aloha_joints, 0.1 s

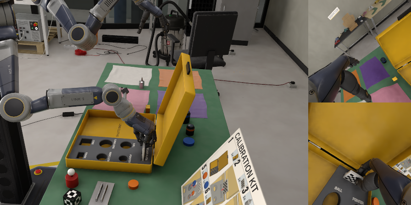R joints 50 35 -68 77 19 -55 22, 581 -254 74, 3 0 -100, 100 -5 3, 3, tips 15 38 124, 24 55 125, 6 56 125, -10 43 56, -22 42 50. L joints -36 66 40 91 -39 -101 -21, 575 141 379, 0 0 -100, -100 0 0, 96, tips 15 12 123, 21 -106 124, 4 -106 125, -13 -107 122, -28 -104 102. Torso joints 684. Base. Camera 622 -1152 771, -1 87 -50, 100 5 6
[-0.631, 1.151, 0.700, 1.593, -0.677, -1.766, -0.364, 1.00, 0.015, 0.012, 0.123, 0.021, -0.106, 0.124, 0.004, -0.106, 0.125, -0.013, -0.107, 0.122, -0.028, -0.104, 0.102, 0.877, 0.609, -1.190, 1.352, 0.326, -0.961, 0.378, 0.03, 0.015, 0.038, 0.124, 0.024, 0.055, 0.125, 0.006, 0.056, 0.125, -0.010, 0.043, 0.056, -0.022, 0.042, 0.050, 0.684, 0.000, 0.000, 0.000]

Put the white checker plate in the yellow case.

[-0.631, 1.151, 0.700, 1.593, -0.677, -1.766, -0.364, 1.00, 0.015, 0.012, 0.123, 0.021, -0.106, 0.124, 0.004, -0.106, 0.125, -0.013, -0.107, 0.122, -0.028, -0.104, 0.102, 0.874, 0.604, -1.190, 1.338, 0.321, -0.946, 0.376, 0.00, 0.017, 0.057, 0.116, 0.021, 0.044, 0.120, 0.005, 0.048, 0.120, -0.010, 0.043, 0.055, -0.021, 0.042, 0.050, 0.684, 0.000, 0.000, 0.000]
